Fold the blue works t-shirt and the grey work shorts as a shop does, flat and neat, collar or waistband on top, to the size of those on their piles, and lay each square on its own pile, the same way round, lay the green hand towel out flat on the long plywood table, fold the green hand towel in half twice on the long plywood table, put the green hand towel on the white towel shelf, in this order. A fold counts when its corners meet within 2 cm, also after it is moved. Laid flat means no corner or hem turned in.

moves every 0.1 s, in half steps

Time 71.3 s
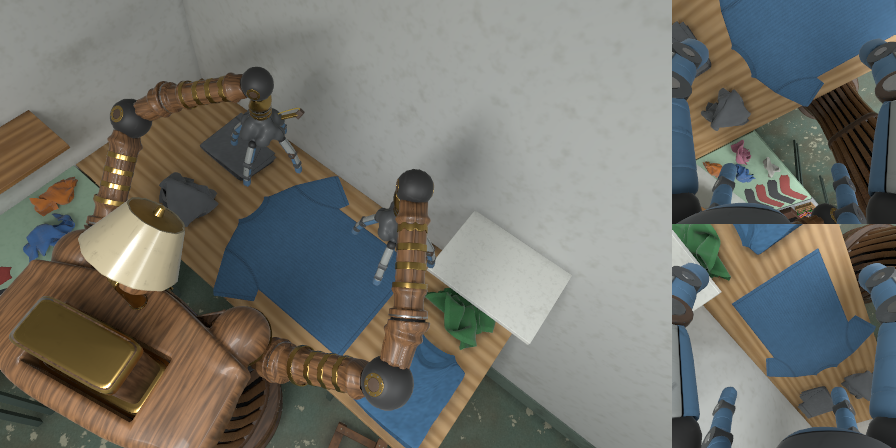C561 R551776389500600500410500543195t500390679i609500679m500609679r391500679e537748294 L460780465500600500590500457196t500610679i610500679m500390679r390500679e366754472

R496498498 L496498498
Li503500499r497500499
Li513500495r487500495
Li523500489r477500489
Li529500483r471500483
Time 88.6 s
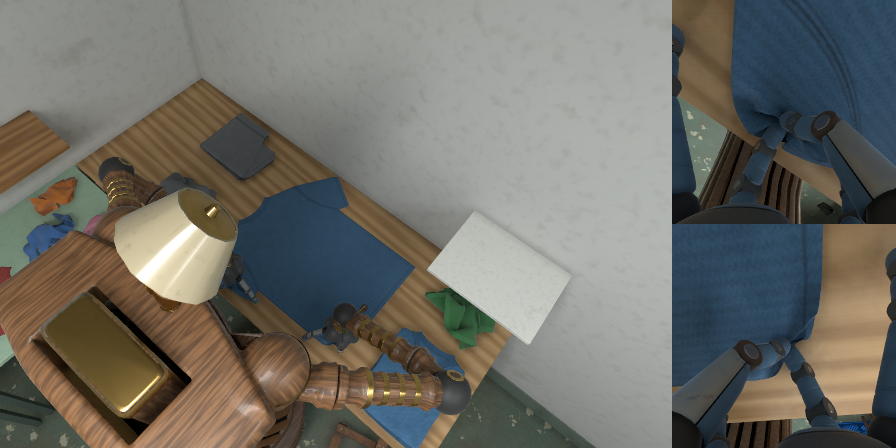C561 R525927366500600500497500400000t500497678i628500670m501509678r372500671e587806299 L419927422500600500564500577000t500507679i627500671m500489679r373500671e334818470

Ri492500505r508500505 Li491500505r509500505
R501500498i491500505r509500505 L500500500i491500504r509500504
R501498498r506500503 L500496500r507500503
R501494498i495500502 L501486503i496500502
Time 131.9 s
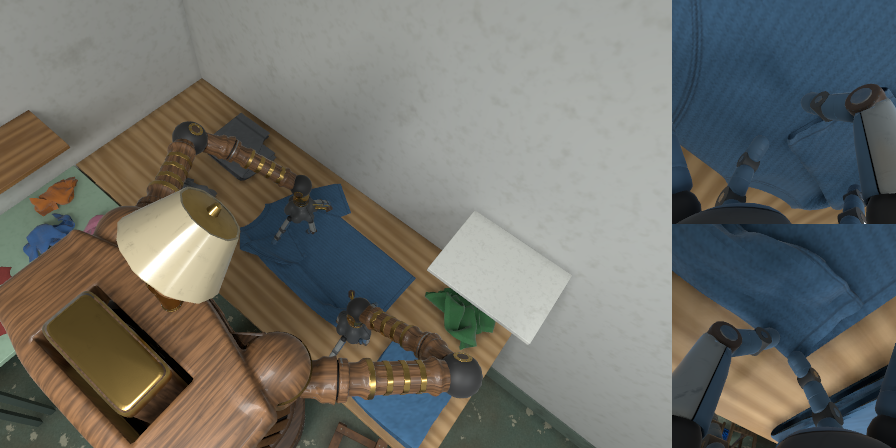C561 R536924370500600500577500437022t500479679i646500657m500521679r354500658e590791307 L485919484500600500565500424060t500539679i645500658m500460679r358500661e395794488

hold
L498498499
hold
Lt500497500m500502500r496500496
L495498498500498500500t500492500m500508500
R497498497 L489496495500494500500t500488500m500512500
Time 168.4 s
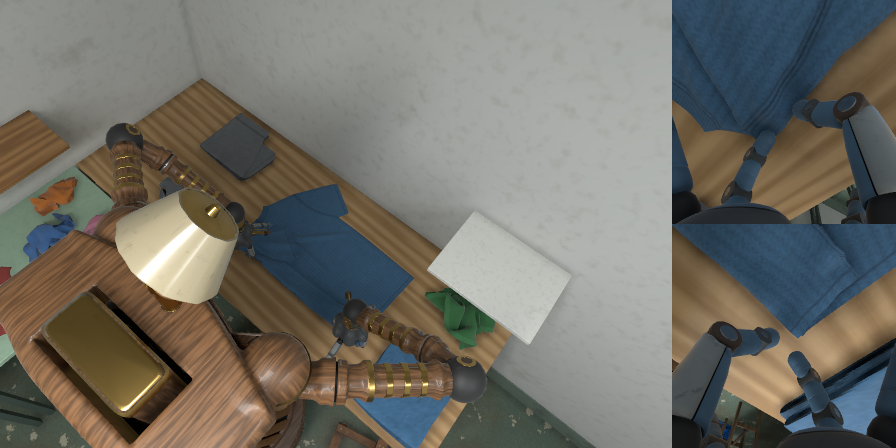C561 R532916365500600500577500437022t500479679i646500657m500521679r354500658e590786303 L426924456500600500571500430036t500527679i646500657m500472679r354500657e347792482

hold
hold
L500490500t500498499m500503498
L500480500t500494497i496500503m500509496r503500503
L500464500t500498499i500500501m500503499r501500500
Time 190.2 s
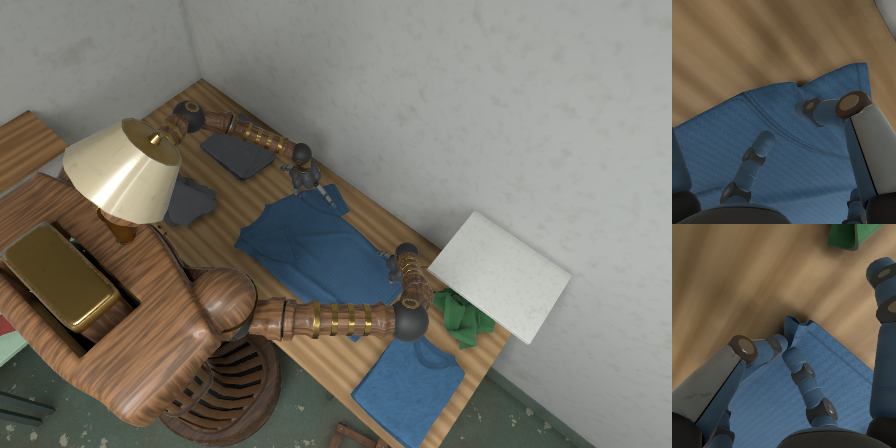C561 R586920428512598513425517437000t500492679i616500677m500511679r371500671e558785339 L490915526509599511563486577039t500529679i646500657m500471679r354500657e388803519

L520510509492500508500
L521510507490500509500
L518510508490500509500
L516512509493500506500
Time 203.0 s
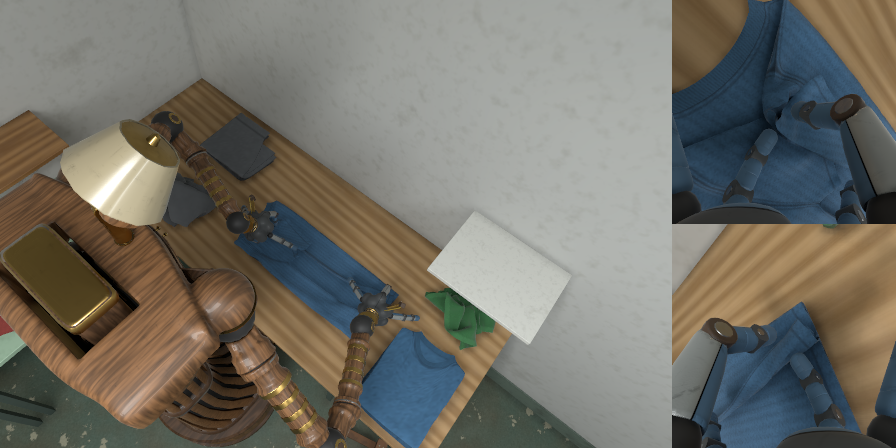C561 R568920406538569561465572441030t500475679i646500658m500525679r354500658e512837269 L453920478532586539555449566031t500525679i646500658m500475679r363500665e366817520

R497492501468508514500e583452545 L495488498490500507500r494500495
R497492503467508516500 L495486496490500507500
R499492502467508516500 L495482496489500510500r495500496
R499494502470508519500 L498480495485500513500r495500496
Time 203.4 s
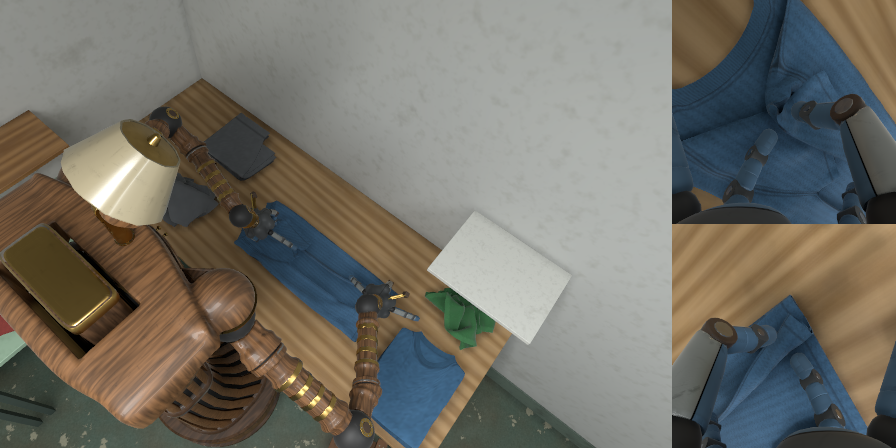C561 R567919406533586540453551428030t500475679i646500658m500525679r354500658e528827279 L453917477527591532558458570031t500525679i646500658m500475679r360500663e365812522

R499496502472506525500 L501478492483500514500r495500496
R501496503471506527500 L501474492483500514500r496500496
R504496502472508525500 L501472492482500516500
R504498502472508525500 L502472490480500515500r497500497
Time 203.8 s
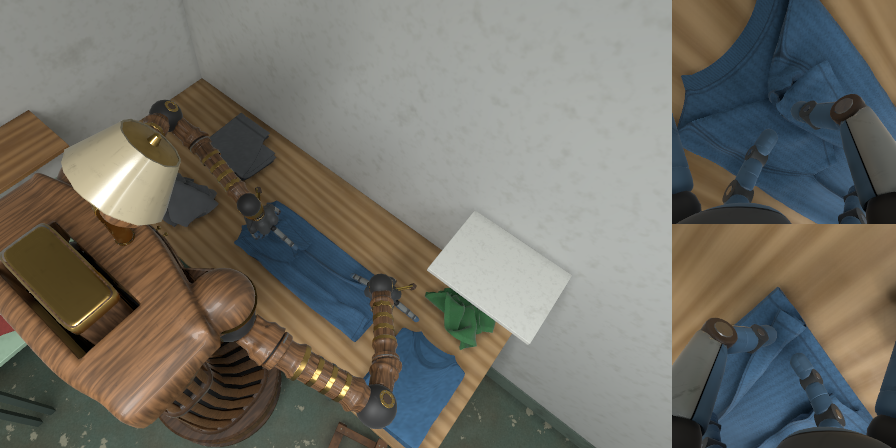C561 R568919405517597519442525422030t500475679i646500658m500525679r354500658e542817294 L453912475516597520562475575031t500525679i646500658m500475679r357500661e367806523

R501500503474506524500 L502474490483500514500r497500497
R501498503480504520500 L501478492485500513500
R500498500485504513500 L502482495488500508500
R500498500490502509500 L500488496491500505500r497500497
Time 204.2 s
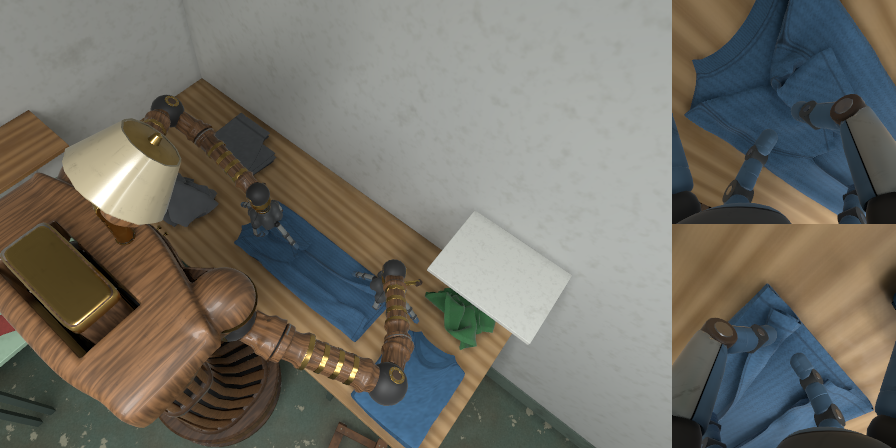C561 R568920405503600503437504423030t500475679i646500658m500525679r354500658e548813306 L454907473507599508563489577031t500525679i646500658m500475679r358500661e369802524

R497498501494502504500 L497492497
Lr497500497
R498498499500500500500 Lr497500497
Lr497500497
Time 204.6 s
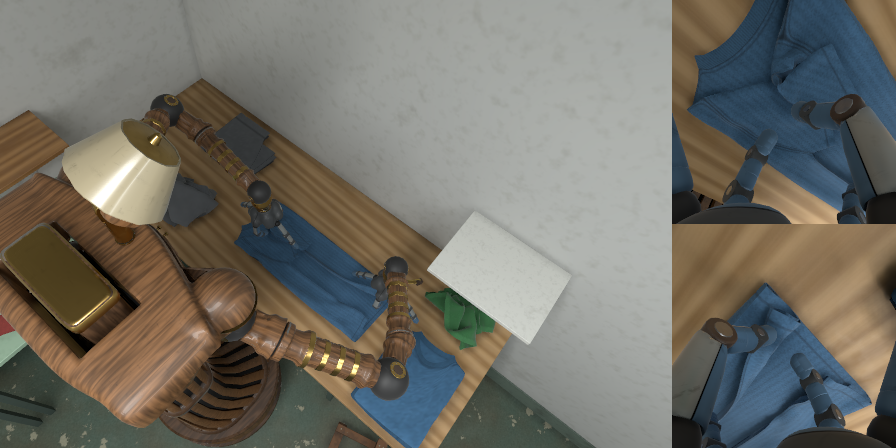C561 R568920405501600500436501423030t500475679i646500658m500525679r354500658e549813309 L454906472506600507563491577031t500525679i646500658m500475679r360500663e369801524

Lr497500497
Lr494500494
hold
L497500501
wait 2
R499496502501500498500
R504494506503500497500
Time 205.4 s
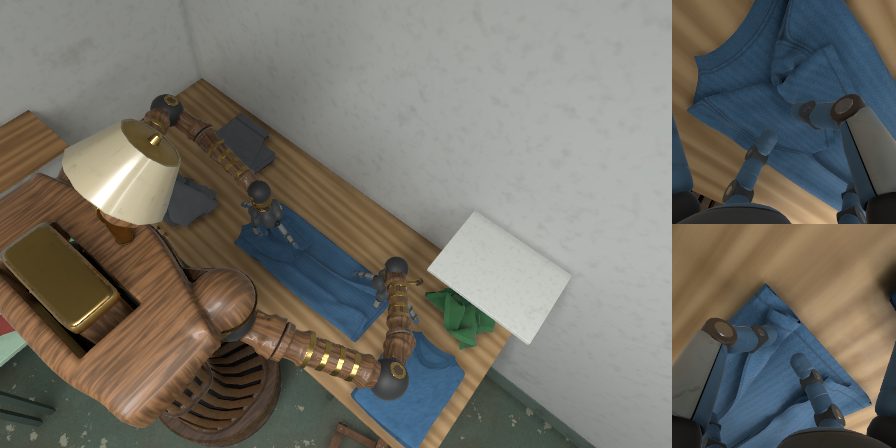C561 R568920406501600501436501423030t500475679i646500658m500525679r354500658e548813309 L454907473506600507563491577031t500525679i646500658m500475679r360500663e369801524

R510490511508500492500
R517488516511500490500
R526488525516500488500
R531490533520500485500
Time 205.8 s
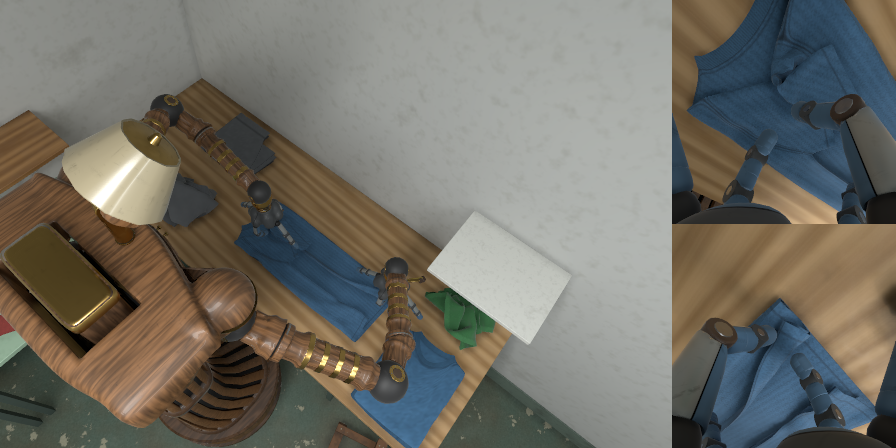C561 R573918410508599509437512423030t500475679i646500658m500525679r354500658e548814306 L454907473506600507563491577031t500525679i646500658m500475679r360500663e369801524

R532498536518500484500
R530504535515500487500
R519512521510500491500
R506518507
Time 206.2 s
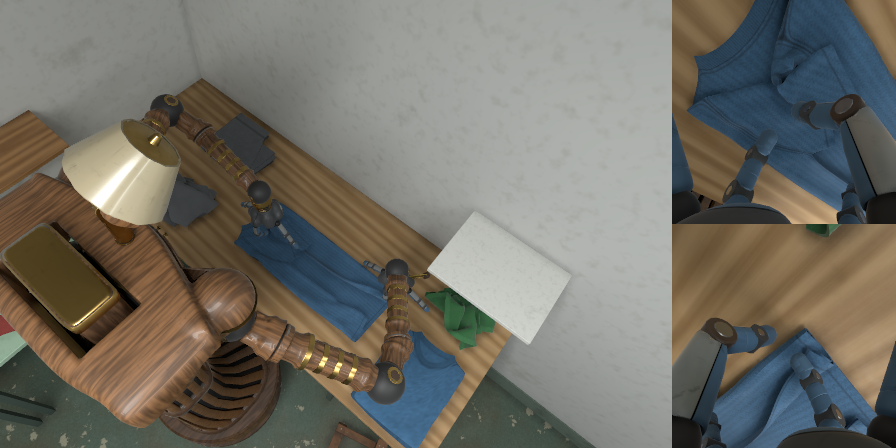C561 R580919417516597519438525425030t500475679i646500658m500525679r354500658e546817307 L454907473506600507563491577031t500525679i646500658m500475679r360500663e369801524

R498518499
R496512500
hold
R498500499
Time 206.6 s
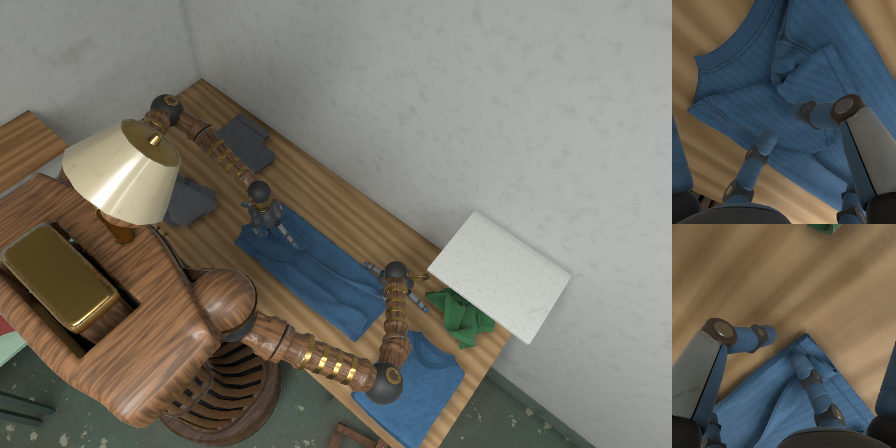C561 R580922417517597520438526426030t500475679i646500658m500525679r354500658e546819307 L454907473506600507563491577031t500525679i646500658m500475679r360500663e369801524

hold
hold
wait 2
R495498498
R493498495
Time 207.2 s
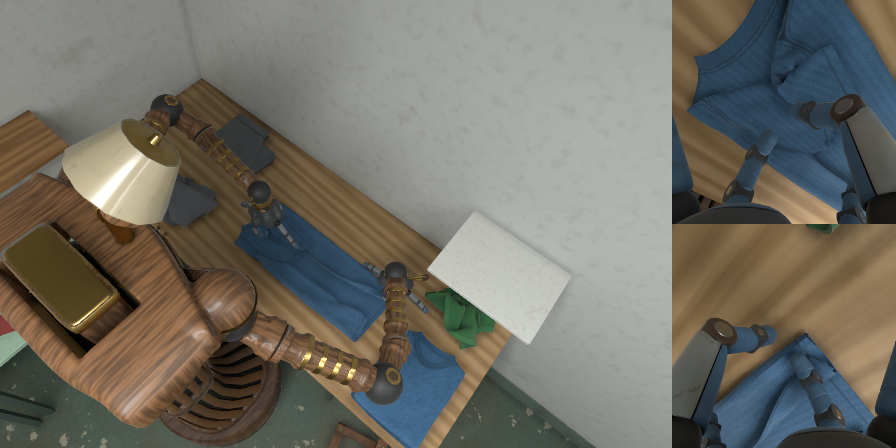C561 R579923417517596520439526426030t500475679i646500658m500525679r354500658e546819307 L454907473506600507563491577031t500525679i646500658m500475679r360500663e369801524

R489498491
R484496486
R480496480
R478498475
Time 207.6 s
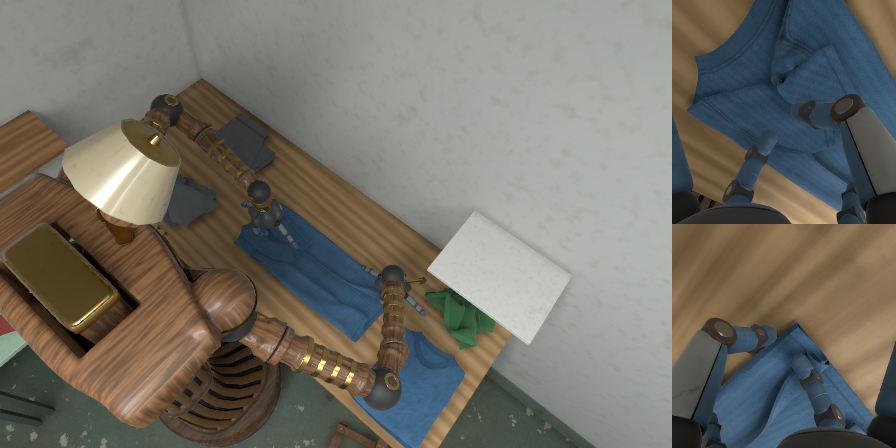C561 R576923413517596520439526426030t500475679i646500658m500525679r354500658e544819303 L454907473506600507563491577031t500525679i646500658m500475679r360500663e369801524

R476498474
R476498474
R476500474
R476500474
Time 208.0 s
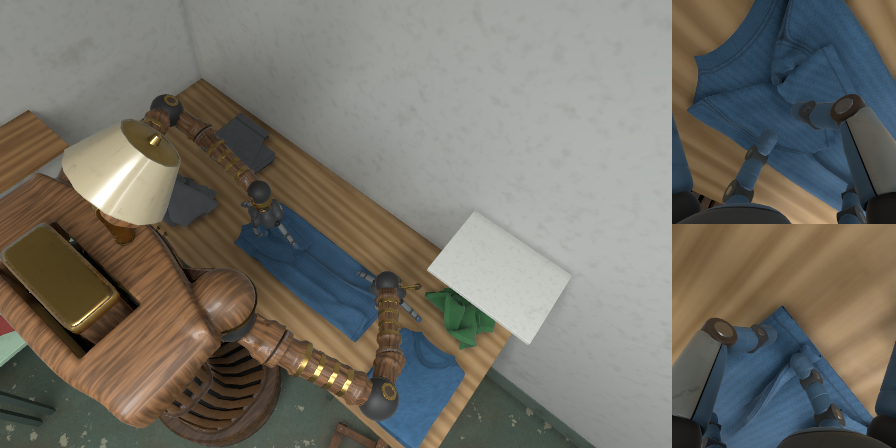C561 R572923407517596520439527426030t500475679i646500658m500525679r354500658e542819297 L454907473506600507563491577031t500525679i646500658m500475679r360500663e369801524

R476500474
R476500474
R476500474
R477496477
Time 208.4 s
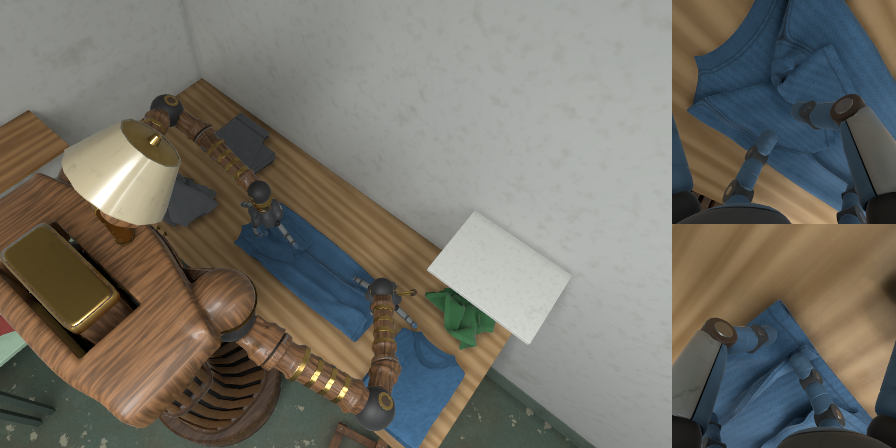C561 R567923402517596520439527426030t500475679i646500658m500524679r354500658e539819291 L454907473506600507563491577031t500525679i646500658m500475679r360500663e369801524

R478492480497500503500
R477486483494500504500
R481484489494500504500
R483482495
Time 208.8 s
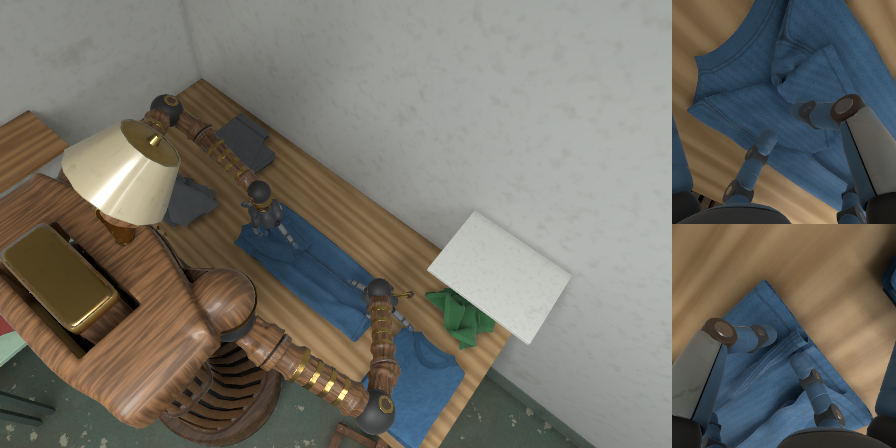C561 R563920399515597517438523425030t500475679i646500658m500524679r354500658e539817289 L454907473506600507563491577031t500525679i646500658m500475679r360500663e369801524

R489486495497500503500
R493490497
hold
hold
hold
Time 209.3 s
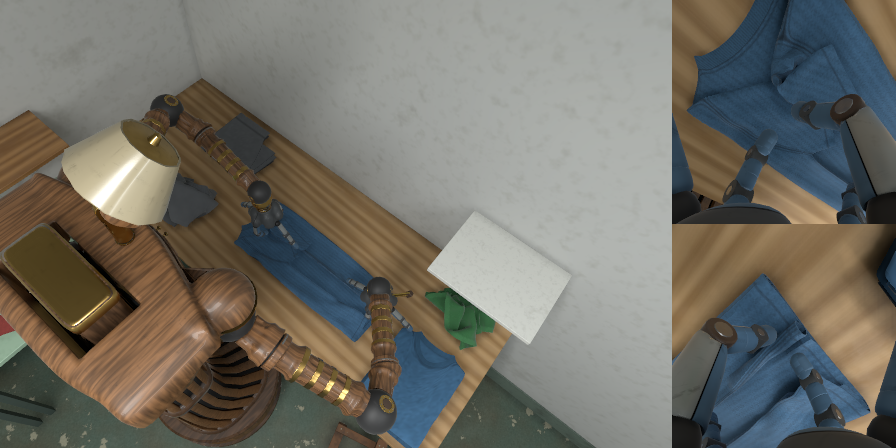C561 R562919398514598516438521425030t500475679i646500658m500524679r354500658e540816289 L454907473506600507563491577031t500525679i646500658m500475679r360500663e369801524

hold
R496496498
Re502506501 Le505498502
hold
Re504510502 Le501508503
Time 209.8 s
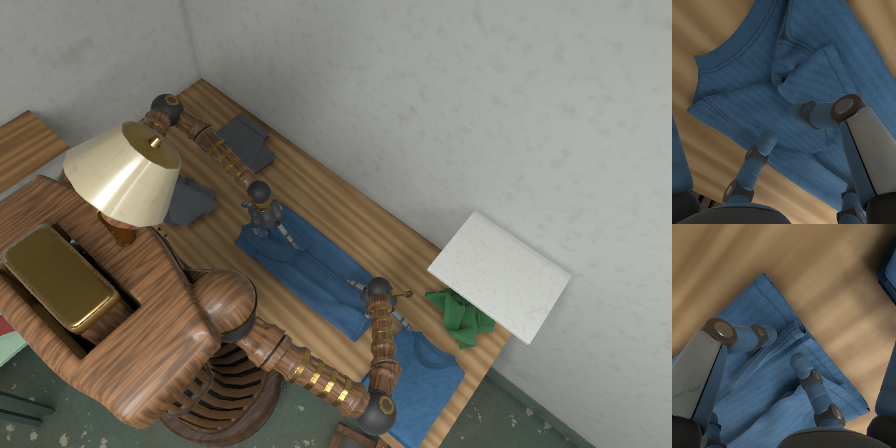C561 R562919398514598516438521425030t500475679i646500658m500524679r354500658e540816288 L454907473506600507563491577031t500525679i646500658m500475679r360500663e369801524

R500496500e506512501 L497496501e499510502
Re506514501 Le501512503
Re506512501 Le501510503
Re506514501 Le501514503
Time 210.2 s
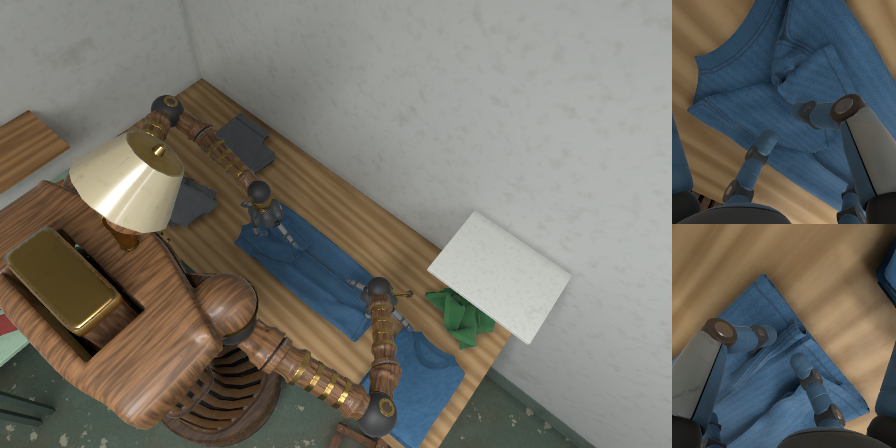C561 R562919398514598516438521425030t500475679i646500658m500524679r354500658e540819287 L454907473506600507563491577031t500525679i646500658m500475679r360500663e369803525

R497496501e506516501 Le501516503
Re506516501 Le501516503
Re506516501 Le501516503
Re506518501 Le501516503
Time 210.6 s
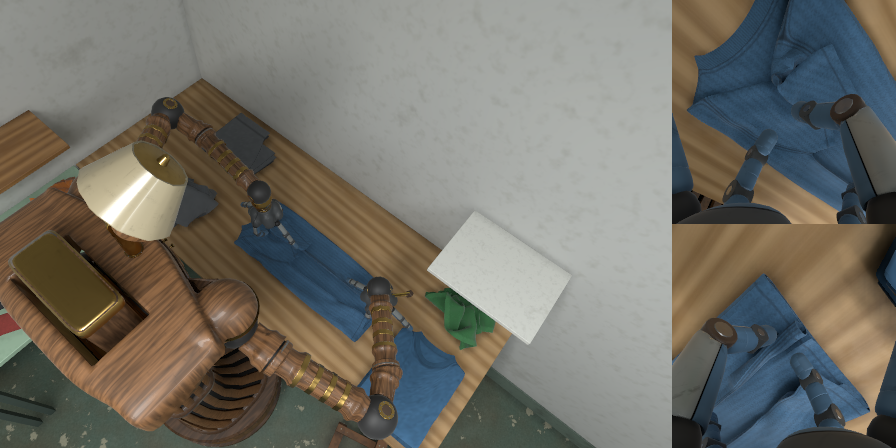C561 R562919398514598516438521425030t500475679i646500658m500524679r354500658e541822286 L454906473506600507563491577031t500525679i646500658m500475679r360500663e368807526

Re506518501 Le501516503
Re506518501 Le499518502
Re504518500 Le499518502
Re504516500 Le500514500
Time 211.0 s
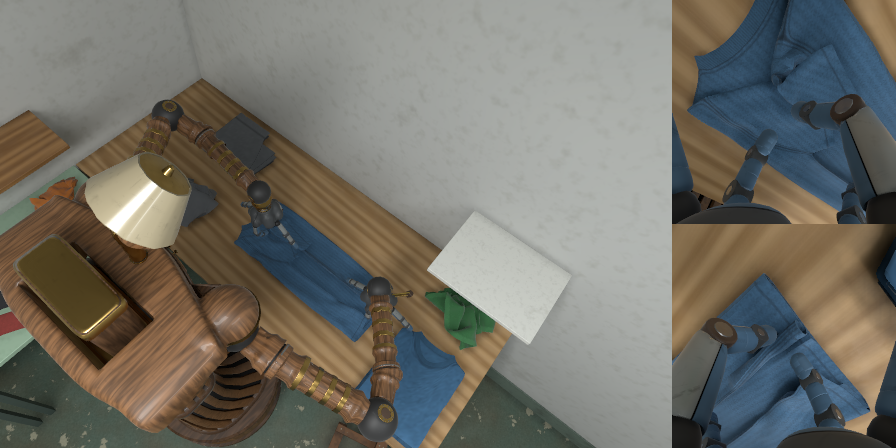C561 R562919398514598516438521425030t500475679i646500658m500524679r354500658e542826285 L454906473506600507563491577031t500525679i646500658m500475679r360500663e367810527

R498498499e505514502 Le502514501
Re505516502 Le500516500
Re505516502 Le500516500
Re505516502 Le500516500
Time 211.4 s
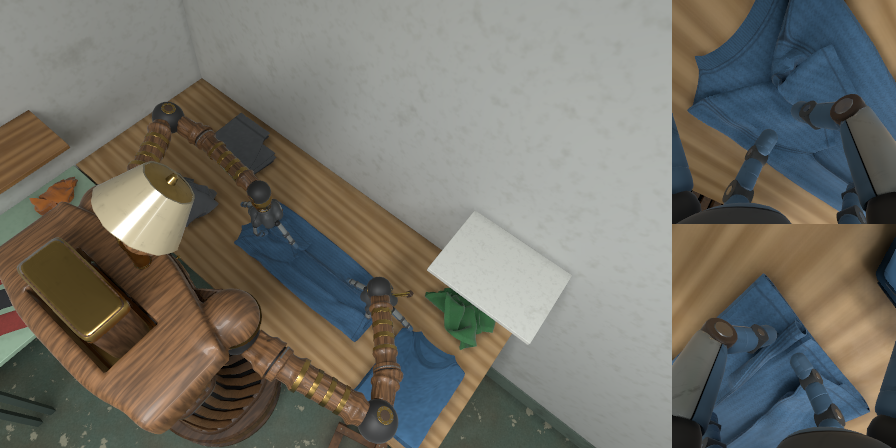C561 R562919398514598516438521425030t500475679i646500658m500524679r354500658e543829285 L454906473506600507563491577031t500525679i646500658m500475679r360500663e367813527

Re505516502 Le501516498
Re504518502 Le499516497
R498498499e504516502 L498500499e500518500
Re504516502 Le500518500
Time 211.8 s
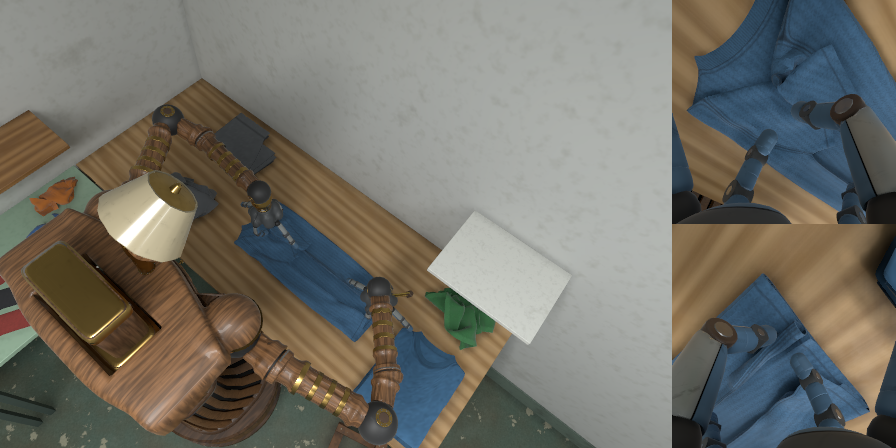C561 R562919398514598516438521425030t500475679i646500658m500524679r354500658e543833284 L454907473506600507563491577031t500525679i646500658m500475679r360500663e366816527

Re504516502 Le501516498
Re503512503 Le501512498
Re503508503 Le503510499
R498500499e503506503 Le503506499
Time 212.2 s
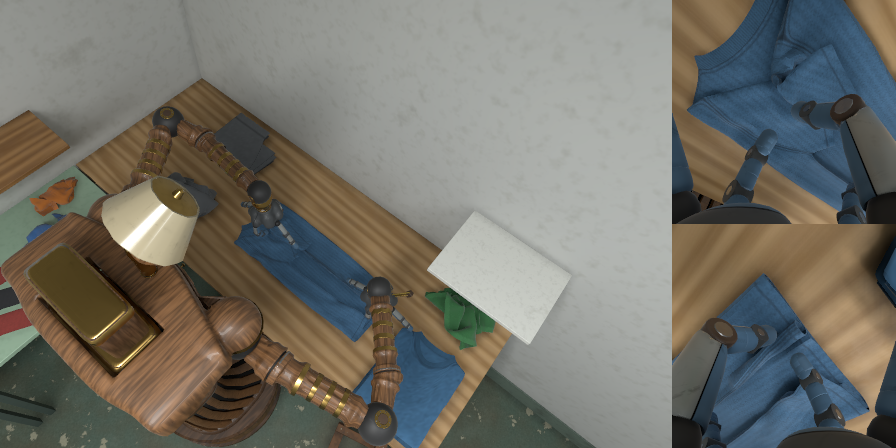C561 R562919398514598516438521425030t500475679i646500658m500524679r354500658e543835284 L454906473506600507563491577031t500525679i646500658m500475679r360500663e365818527

hold
Re502504505 Le501506498
hold
hold
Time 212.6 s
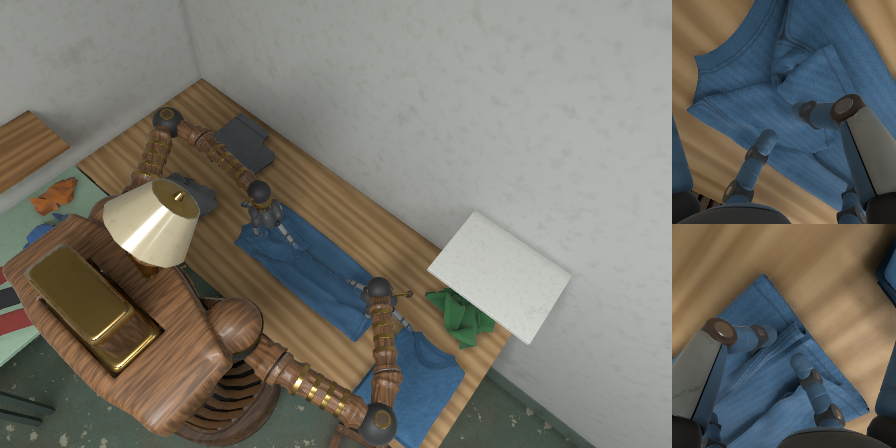C561 R562919398514598516438521425030t500475679i646500658m500524679r354500658e543835284 L454906473506600507563491577031t500525679i646500658m500475679r360500663e365819527

R497498501
hold
Rt500498500m500503500 Lt500502500m500498500
R499498502500502500500t500496500m500504500 L501500494500502500500t500504500m500496500
R501498503500506500500t500497500 L506500485499506502500
R505496504499514502500 L515498471499512502500
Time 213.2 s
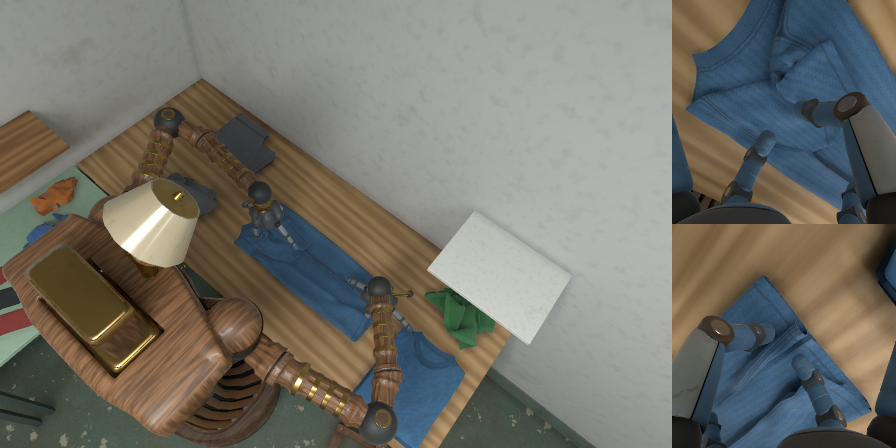C561 R562919398514598516436521426036t500472679i646500658m500528679r354500658e544836284 L455907471505600506565492576037t500528679i646500658m500472679r360500663e367819526

R509494508498520504500 L523494458499516502500
R512492512498526505500 L535492441499520502500
R516492514497532507500 L545492428499526502500
R517492516497534507500 L549494423499528502500
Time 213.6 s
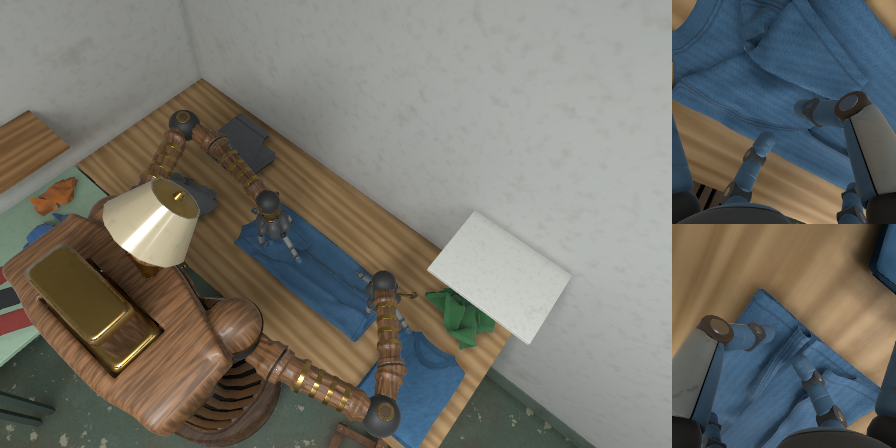C561 R565918401512599511422516440037t500471679i646500658m500528679r354500658e546836289 L463905459504600505576493564038t500529679i646500658m500471679r360500663e383819523

R517492516497534507500 L547494422497530501500
R515490515497534507500 L547494422497530501500
R513490515498534505500 L547494422497528503500
R512494512498534505500 L549496423498528504500
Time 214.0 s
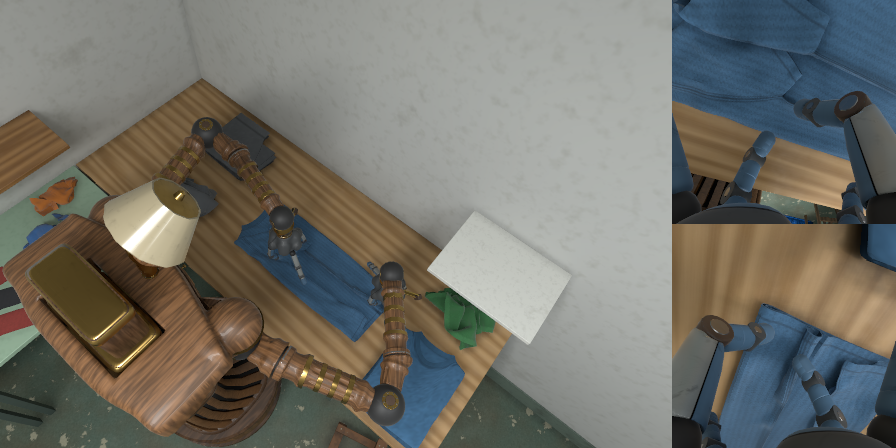C561 R569916404509599506408510463037t500471679i646500658m500528679r354500658e549836297 L474904441503600503589496545038t500529679i646500658m500471679r360500663e403819516

R515494511497534507500 L551498424499528502500
R513494510497534507500 L551500424497528501500
R510494511497536507500 L553500425497528501500
R509496510497534507500 L554502426497528501500
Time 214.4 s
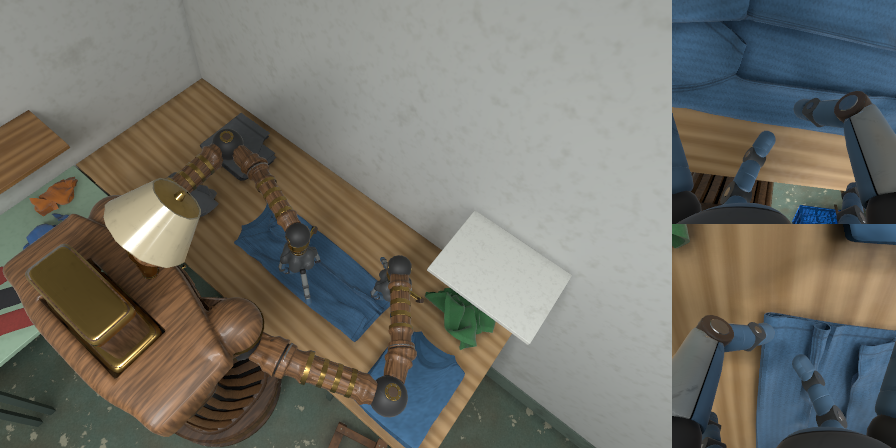C561 R572916406504600502401504490037t500471679i646500658m500528679r354500658e552836302 L487904425500600502597499525038t500529679i646500658m500471679r360500663e421820504

R508498508498534505500 L554506426497530501500
R507498505498530504500 L556510426498530499500
R505498504499524502500 L558510427498528499500
R503500503500522500500 L557512429499528497500
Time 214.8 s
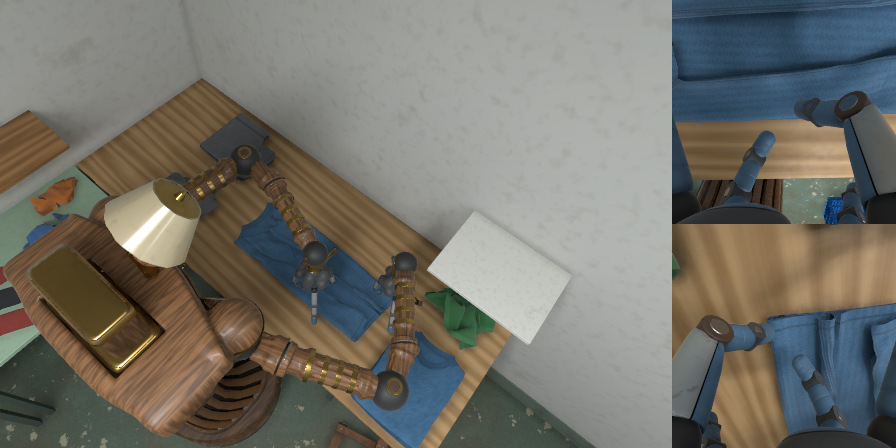C561 R574916408500600500401500513037t500471679i646500658m500528679r354500658e553837306 L500907408499600500600501502038t500529679i646500658m500471679r360500663e437823489

R501502503500522500500 L559516430499528497500
R500502500500520500500 L561518431499528497500
R498504499500520500500 L563520431499528497500
R496504498500520500500 L563520431499528497500
